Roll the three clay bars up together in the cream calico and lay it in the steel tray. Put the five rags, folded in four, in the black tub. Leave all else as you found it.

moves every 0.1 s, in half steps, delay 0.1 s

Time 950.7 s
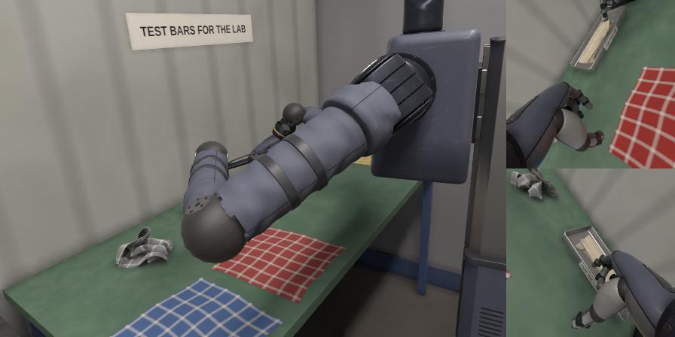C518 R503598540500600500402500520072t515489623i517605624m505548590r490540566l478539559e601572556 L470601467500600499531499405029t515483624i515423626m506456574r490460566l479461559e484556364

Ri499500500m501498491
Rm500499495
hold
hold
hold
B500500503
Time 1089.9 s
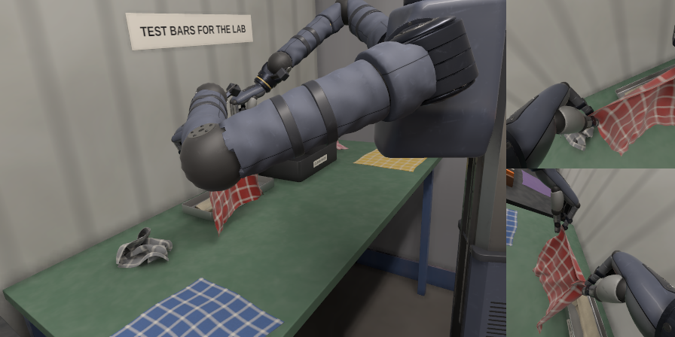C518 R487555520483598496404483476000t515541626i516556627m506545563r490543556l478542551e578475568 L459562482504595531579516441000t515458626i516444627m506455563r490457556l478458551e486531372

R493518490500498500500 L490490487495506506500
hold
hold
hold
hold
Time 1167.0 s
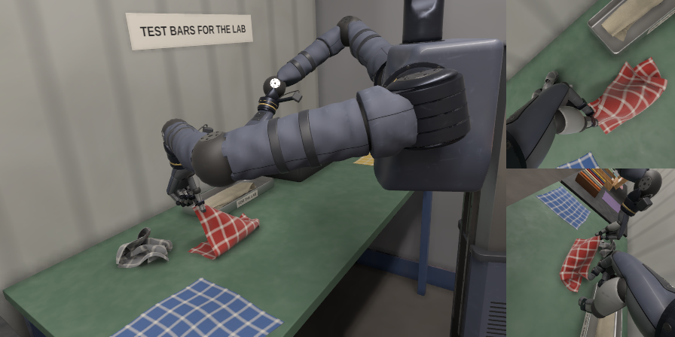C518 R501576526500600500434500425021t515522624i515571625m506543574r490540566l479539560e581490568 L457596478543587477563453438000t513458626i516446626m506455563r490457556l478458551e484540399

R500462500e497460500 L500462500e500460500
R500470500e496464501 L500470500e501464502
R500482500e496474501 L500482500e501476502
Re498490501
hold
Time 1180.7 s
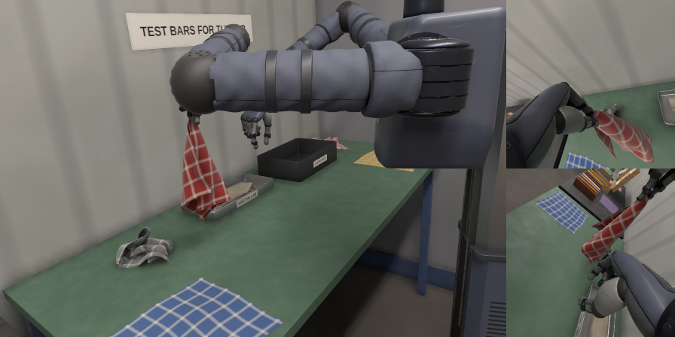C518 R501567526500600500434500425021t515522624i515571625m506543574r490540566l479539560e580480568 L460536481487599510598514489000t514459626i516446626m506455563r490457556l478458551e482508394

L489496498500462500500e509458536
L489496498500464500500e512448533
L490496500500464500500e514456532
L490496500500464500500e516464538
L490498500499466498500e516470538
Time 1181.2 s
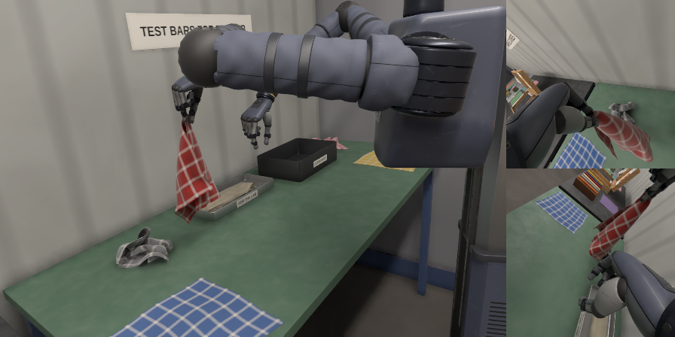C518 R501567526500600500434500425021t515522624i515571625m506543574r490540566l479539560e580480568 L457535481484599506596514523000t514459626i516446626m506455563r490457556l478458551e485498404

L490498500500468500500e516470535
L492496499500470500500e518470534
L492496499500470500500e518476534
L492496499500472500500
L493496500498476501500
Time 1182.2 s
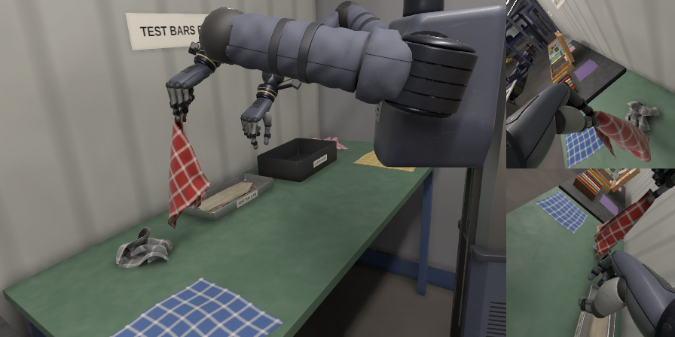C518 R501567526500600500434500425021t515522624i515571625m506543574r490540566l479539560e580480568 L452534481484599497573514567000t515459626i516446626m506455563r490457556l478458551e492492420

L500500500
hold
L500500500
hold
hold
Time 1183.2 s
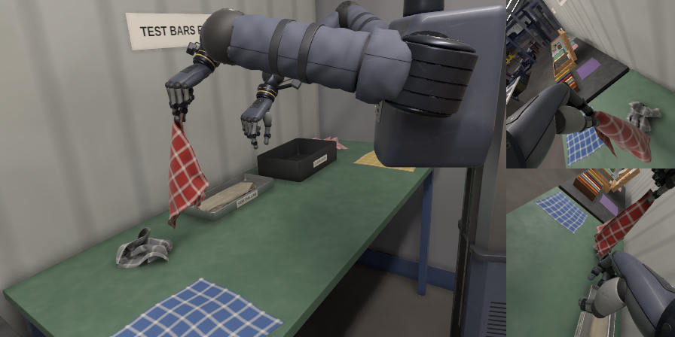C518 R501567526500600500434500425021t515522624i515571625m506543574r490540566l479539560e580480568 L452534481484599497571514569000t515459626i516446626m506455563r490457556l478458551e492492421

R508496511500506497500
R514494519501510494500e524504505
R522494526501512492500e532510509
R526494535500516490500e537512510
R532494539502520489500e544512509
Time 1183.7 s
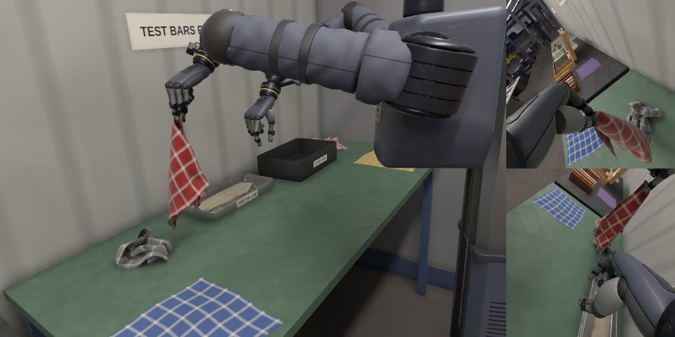C518 R505566531505600500429504430021t515522624i515571625m506544574r490540566l479539560e584481569 L452534481484599497571514569000t515459626i516446626m506455563r490457556l478458551e492492421

R537494542502524486500e550518510
R539496546502528483500e553524510
R542498546502532483500e554530509
R545504546502534483500e554538509
R542510543501538482500e553550510
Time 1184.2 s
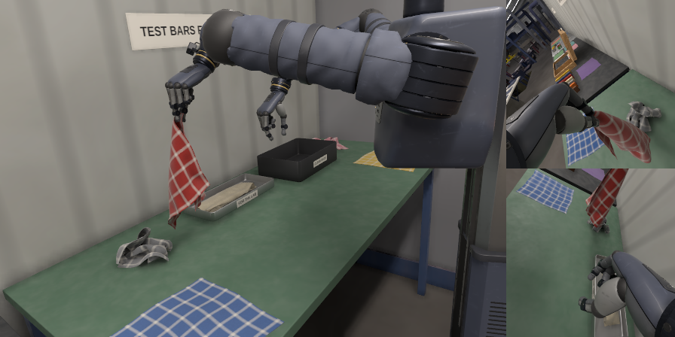C518 R516565543518598498414514451021t515522624i515571625m506544574r490540566l479539560e599487572 L452534481484599497571514569000t515459626i516446626m506455563r490457556l478458551e492492421

R538520537501544482500e544558509
R530528527502548483500e538564507
R522534519502550486500e529570506
R511536512502552489500e518578504
R501536504501552492500e511582502 Le501498502
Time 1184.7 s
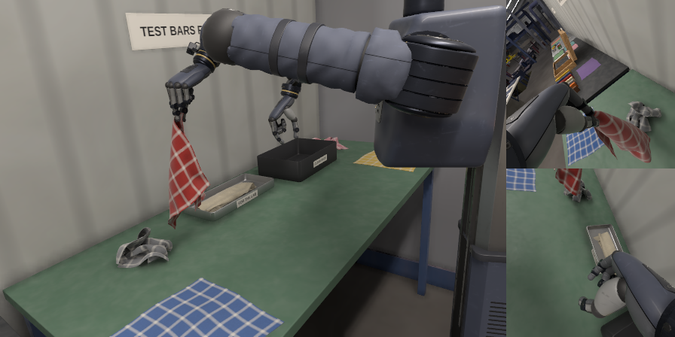C518 R524572550529595487404528491021t515522624i515571625m506544574r490540566l479539560e610504574 L452534481484599497571514569000t515459626i516446626m506455563r490457556l478458551e492492421

R488534497502552496500e499588498
R473526490503554500500e485588496
R458520484502554506500e471584494
R448514477503554510500e458584491
R437504470502552516500e449578488
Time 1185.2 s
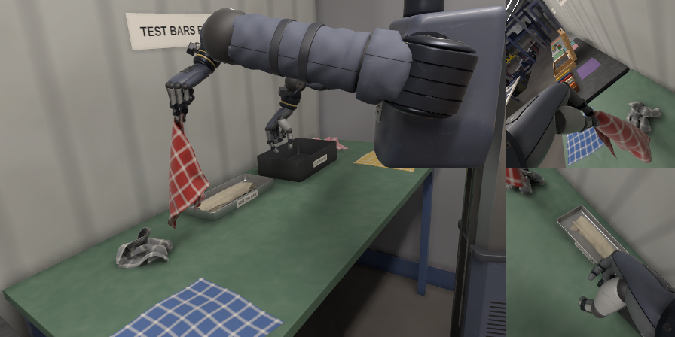C518 R517579548519595476412527538021t515522624i515571625m506544574r490540566l479539560e609527574 L452534481484599497571514569000t515459626i516446626m506455563r490457556l478458551e492492421

R432500456497548522500e446568485
R430496443493544528500e445560484
R431490434490538533500e446554481
R434480432488534537500e449548478
R438472431485532536500e446542478
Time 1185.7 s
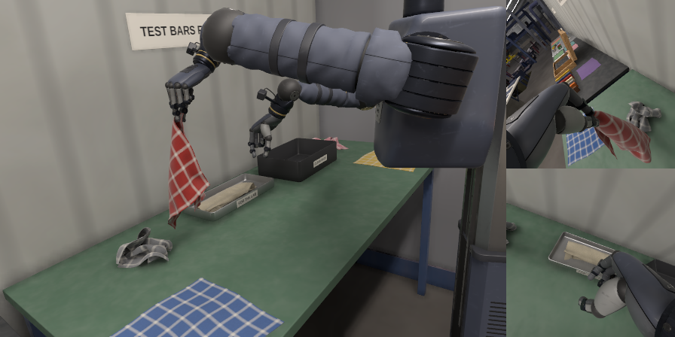C518 R497578534484594469430512570021t515522624i515571625m506544574r490540566l479539560e594545570 L452534481484599497571514569000t515459626i516446626m506455563r490457556l478458551e492492421

R448470424484526532500e443534478
R465474414489516526500e439528476
R479474408491510522500e439522476
R488472414491508522500e445518476
R491472424493506520500e450512480
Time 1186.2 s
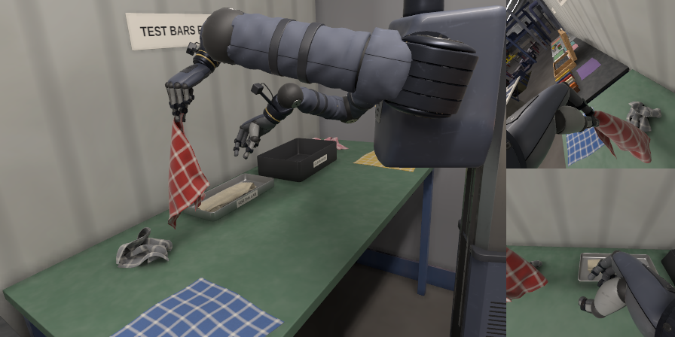C518 R485570511455582464442503581021t515522624i515571625m506544574r490540566l479539560e578554563 L452534481484599497571514569000t515459626i516446626m506455563r490457556l478458551e492492421

R495472436493504518500e456508481
R498476447494502515500e464504485
R500480460494502512500e473502488
R500484473494502509500e481502492
R500490483496500505500e489500496
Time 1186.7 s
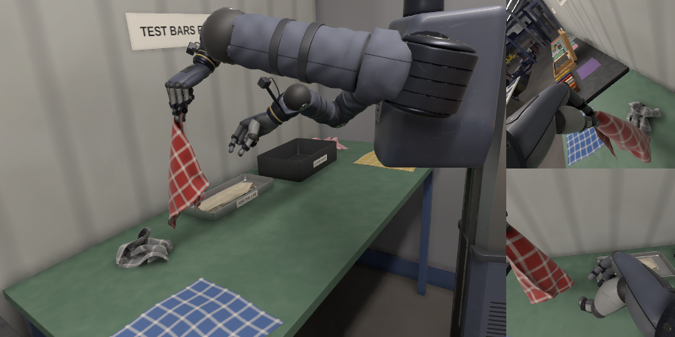C518 R484563497442572462444500583021t515522624i515571625m506544574r490540566l479539560e567556558 L452534481484599497571514569000t515459626i516446626m506455563r490457556l478458551e492492421

R501496492
hold
hold
hold
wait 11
R490504490502496503500t500502500i500497500
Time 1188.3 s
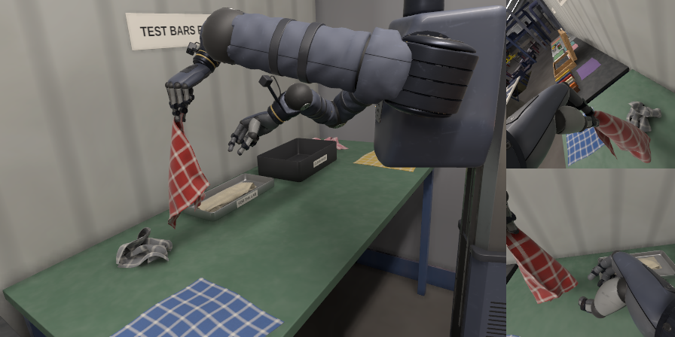C518 R484562495442571461444500583021t515522624i515571625m506544574r490540566l479539560e565556558 L452534481484599497571514569000t515459626i516446626m506455563r490457556l478458551e492492421

R480510480506492505500t500503500
R474512472510488507500t501508499i501492499m500500498r500500498l500500498
R470514467512484509500t500501500i500498500m499500500r499500500l500500499
R468516464510484510500t499500500i500501500m500500501r500500501l500500501
R468516467510486510500t499498500i499503500m500500501r500500501l500500501
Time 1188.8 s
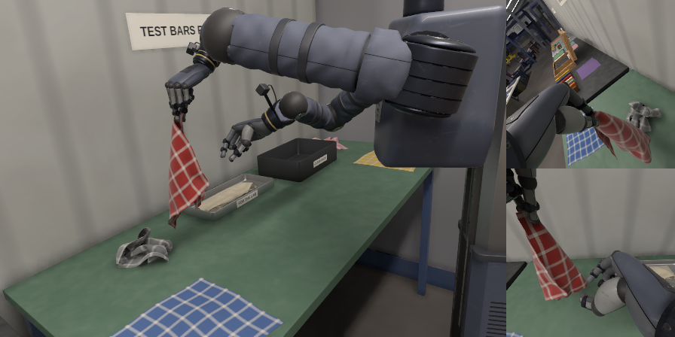C518 R478565489442571460436490576014t515526624i516566625m506543574r490540565l479539559e562558555 L452534481484599497571514569000t515459626i516446626m506455563r490457556l478458551e492492421

R470516470509490508500e479506486
R472516473505494506500
R476518478
R478520481
R480522483
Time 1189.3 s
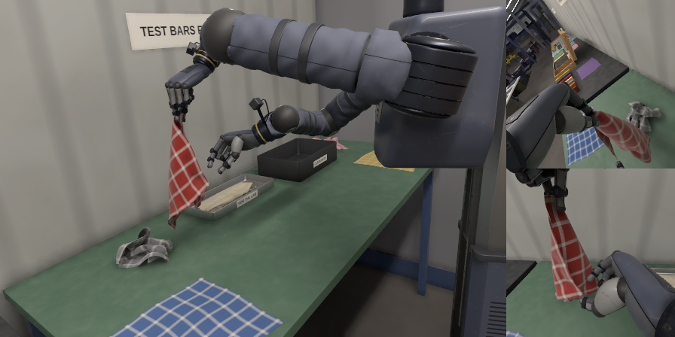C518 R470570482440570460432483571016t515525624i515568625m506543574r490540566l479539560e557561550 L452534481484599497571514569000t515459626i516446626m506455563r490457556l478458551e492492421

R479524486
R480524487
R480524487
R483522488
R488518491
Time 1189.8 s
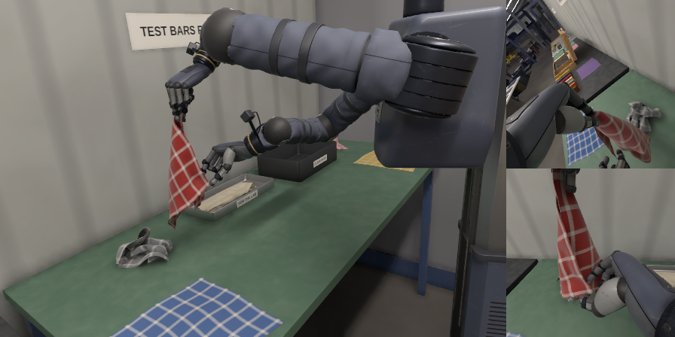C518 R464576478440569460432483571016t515525624i515568625m506543574r490540566l479539560e555564545 L452534481484599497571514569000t515459626i516446626m506455563r490457556l478458551e492492421

R492512493
R495508496
R497504500
hold
R500500500
Rt500504500i500496500
hold
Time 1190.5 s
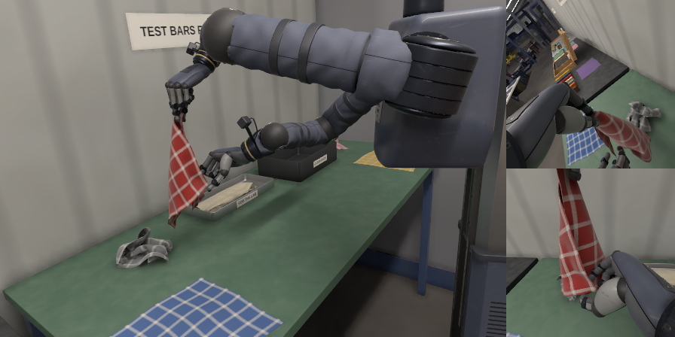C518 R462579477440569460432483571016t515525624i515568625m506543574r490540566l479539560e554566543 L452534481484599497571514569000t515459626i516446626m506455563r490457556l478458551e492492421

Rt500504500i500496500
Rt500503500i500496500
Rt500503500i500496500
Ri500496500
Rt500503500i500495500
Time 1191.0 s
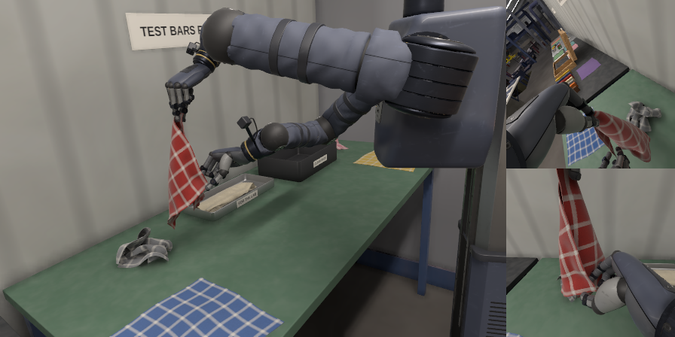C518 R462579477440569460432483571007t515531624i515562625m506543574r490540566l479539560e554566543 L452534481484599497571514569000t515459626i516446626m506455563r490457556l478458551e492492421

Rt500503500i500495500
Rt500503500i501495500
Rt500503500i501495500
Rt500503500i501495500
Rt500503501i500495500
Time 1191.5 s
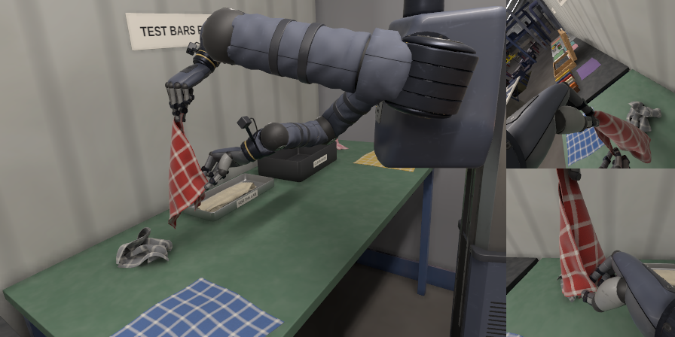C518 R462579477440569460432483571000t515535624i516555626m506543574r490540566l479539560e554566543 L452534481484599497571514569000t515459626i516446626m506455563r490457556l478458551e492492421

Rt500503500i501495499
Rt500504500i501494498
Rt500507500
Rt500506499
Rt501513496i502490496m500500498r500500498l500500499
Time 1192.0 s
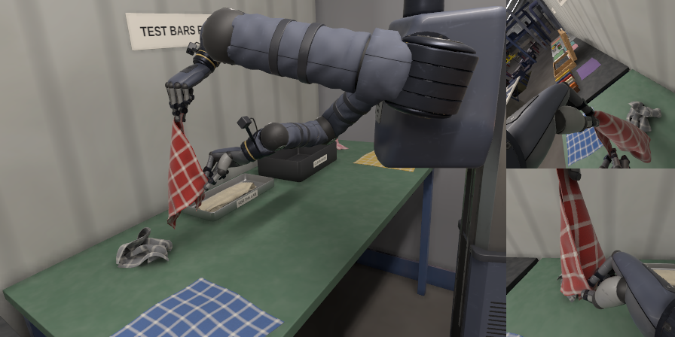C518 R462579477440569460432483571000t515535626i517550625m506543574r490540566l479539560e554566543 L452534481484599497571514569000t515459626i516446626m506455563r490457556l478458551e492492421

Rt501519494i502485494m500500497r500500497l501500497
Rt501520494i502485494m500500497r500500497
Rm500500497r500500497l501501497
Rm500500497r500500497
Rm500500497r500500497l500500498
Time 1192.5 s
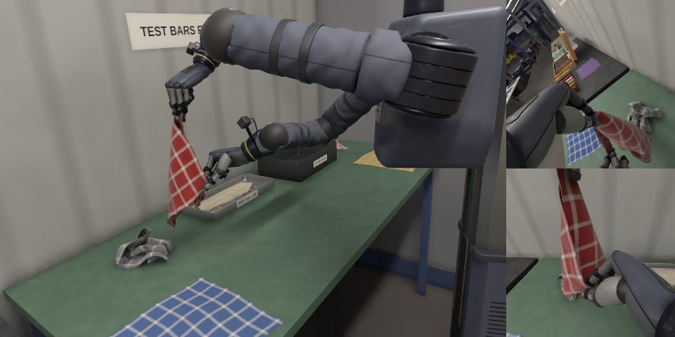C518 R462579477440569460432483571000t514536626i519548625m506543571r490540563l479539556e554566543 L452534481484599497571514569000t515459626i516446626m506455563r490457556l478458551e492492421

Rm500500497r500500497l500500498
Rm500500497l500500498
Rm500500497r500501497l500501498
Rm500500497l500501498
Rm500501498
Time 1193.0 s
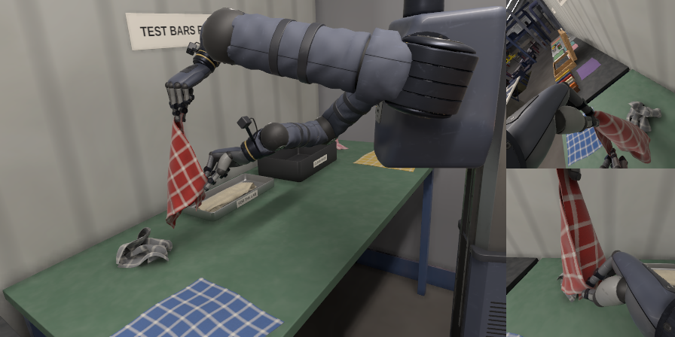C518 R462579477440569460432483571000t514536626i518548625m506544566r490540558l479540553e554566543 L452534481484599497571514569000t515459626i516446626m506455563r490457556l478458551e492492421

Rm500501498r499501499l500501499
Rm500501499l500501499
Rr500502499
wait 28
R506496508502498499500e502488513 L498496497500506500500
R510490517503496498500 L495494494501514502500
R515486524503496498500 L494490492501520502500
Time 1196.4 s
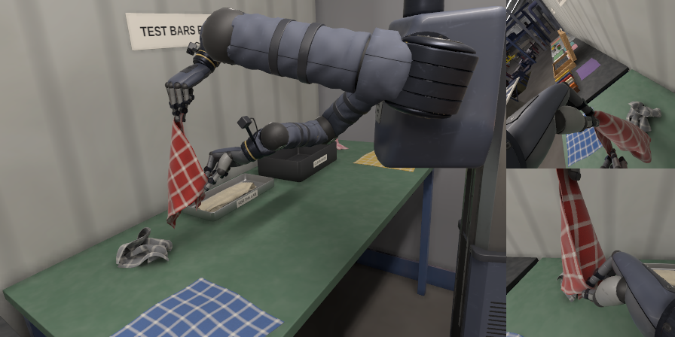C518 R463579477441570460432483571000t514536626i518548625m506545563r490543556l478542551e554565544 L452534481484599497573514567000t515459626i516446626m506455563r490457556l478458551e492491420

R518486527505496496500 L496490491503524500500e491478462
R518484531505494496500 L494488489504528502500e494466455
R520482533504494495500 L493488488504530502500e493470450
R521482534505494494500 L492490489503530500500
R520482533506496495500 L493490490503530500500
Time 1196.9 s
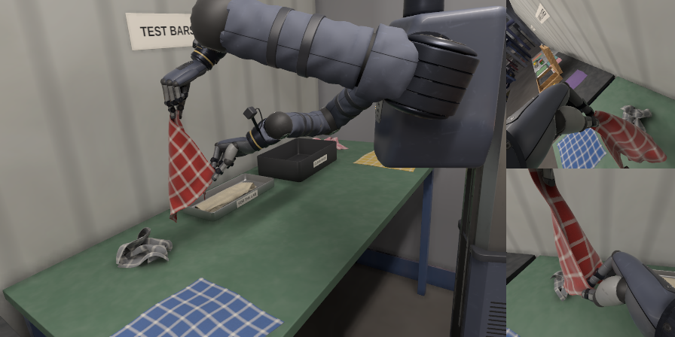C518 R468575485445573460428483567000t513536626i518548625m506545563r490543556l478542551e559559552 L450531478482598503586514549000t515459626i516446626m506455563r490457556l478458551e490485409

R518482531506496495500t503519494 L494492492503528500500
R516482528505496494500 L494496492503528500500
R515484526505496494500 L495500494504528502500e488512457
R512484523506496495500 L498502494504526502500e489516458
R510482523506496495500 L498504494504524502500
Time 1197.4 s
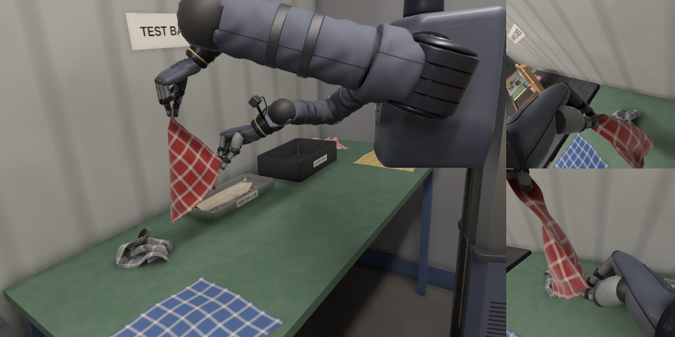C518 R473570493451578462424483563000t513537626i518548625m506545563r490543556l478542551e564552559 L448530477483598511596514524000t514459626i516446626m506455563r490457556l478458551e487486397

R510482523506496495500e510470520 L498504494504524502500
R511484522506496495500 L498508494503526500500
R511484522508498494500 L499510496504526499500
R508482521508498494500 L499512496506524501500
R508482521508498494500 L498510494504524502500
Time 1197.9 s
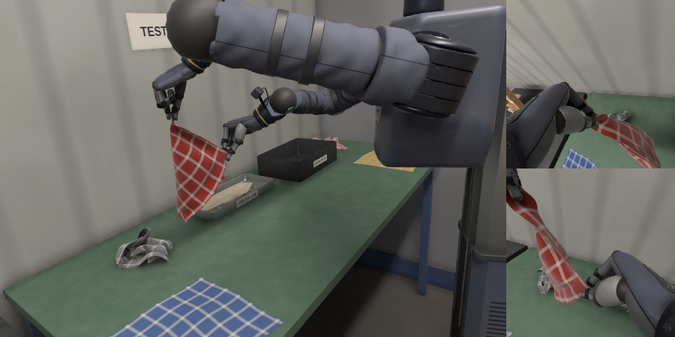C518 R476566499455583466422483560000t513537626i518548625m506545563r490543556l478542551e566546564 L448532476486597517599514502000t514459626i516446626m506455563r490457556l478458551e485489386

R507484520508496494500 L501512494503524500500
R507482520508496494500 L501514494503524500500
R507482520508498494500 L499514496503526500500
R507482520508498494500 L500516497503526500500
R507482520508496494500 L502518499501526502500
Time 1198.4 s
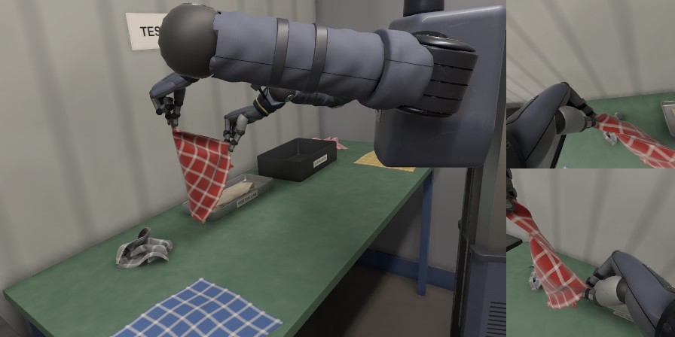C518 R478561505461587471419483556000t513537626i518548625m506545563r490543556l478542551e567540567 L448535475490597523597515479000t514459626i516446626m506455563r490457556l478458551e484494377

R506480521508496494500 L502520499501528502500e501516474
R506480521510496493500 L506524501500530500500e501518474
R506478521512496493500 L507528502500530500500e500520480
R506478521512496493500 L507532502501530502500e500522480
R504480522511496494500 L507534502501530502500e500524483
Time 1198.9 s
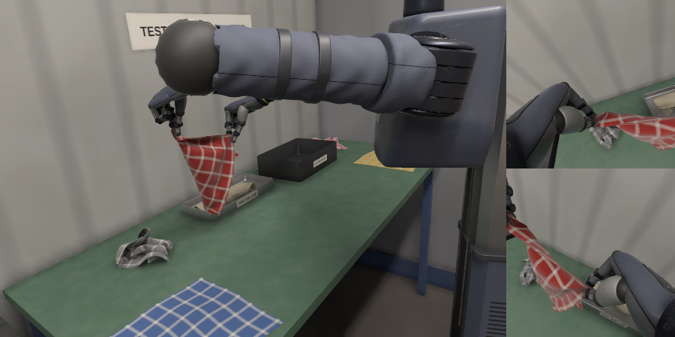C518 R480556511467592478416483552000t512537626i518548625m506545563r490543556l478542551e568535569 L449542475495597526588516455000t513459626i516446626m506455563r490457556l478458551e484499371

R503480518511496494500 L508530504501528502500e500518487
R505482516508496494500 L506528505500526500500
R502486513506496495500 L505522504502520499500
R501490512506498498500 L504516502503514500500
R502494506 L503508500501508502500
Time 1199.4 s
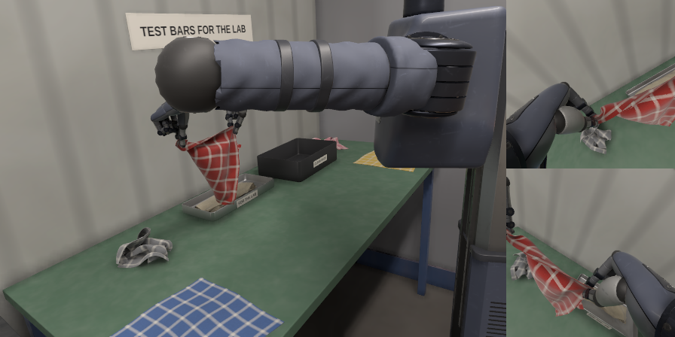C518 R481552516473595485413483547000t512537626i518548625m506545563r490543556l478542551e569531570 L451549476501596527574517435000t513458626i517446626m506455563r490457556l478458551e484504368

R501496502502500499500 L500502500
hold
hold
hold
hold
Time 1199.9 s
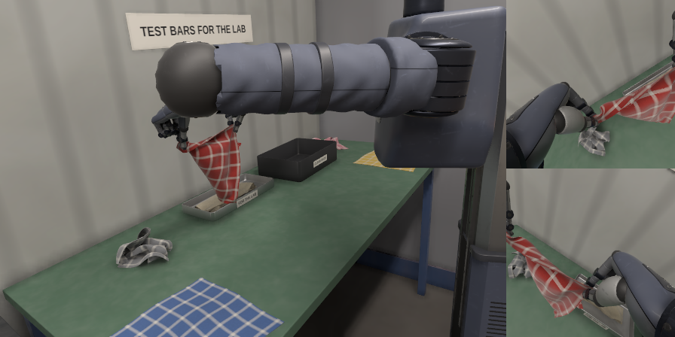C518 R481551517474596486413483547000t512537626i518548625m506545563r490543556l478542551e568530570 L452551477502596527571518432000t513458626i517446626m506455563r490457556l478458551e484505367

hold
hold
hold
hold
hold
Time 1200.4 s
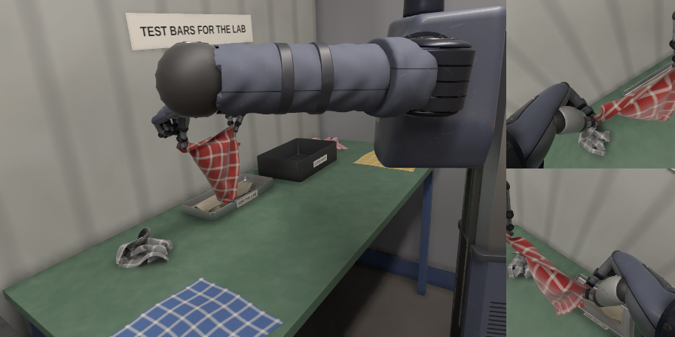C518 R481551517474596486413483547000t512537626i518548625m506545563r490543556l478542551e568530570 L452551477502596527571518432000t513458626i517446626m506455563r490457556l478458551e484505367

hold
hold
hold
hold
hold
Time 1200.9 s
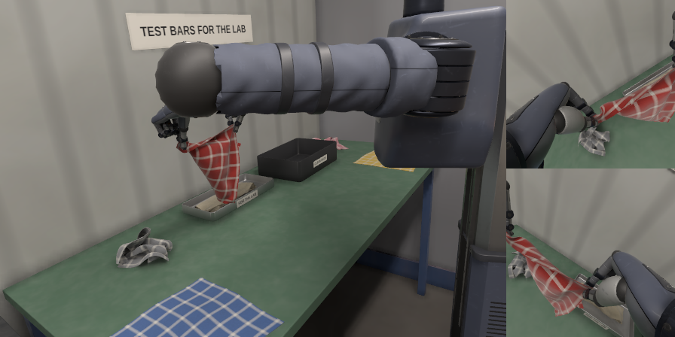C518 R481551517474596486413483547000t512537626i518548625m506545563r490543556l478542551e568530570 L452551477502596527571518432000t513458626i517446626m506455563r490457556l478458551e484505367

hold
hold
hold
hold
hold
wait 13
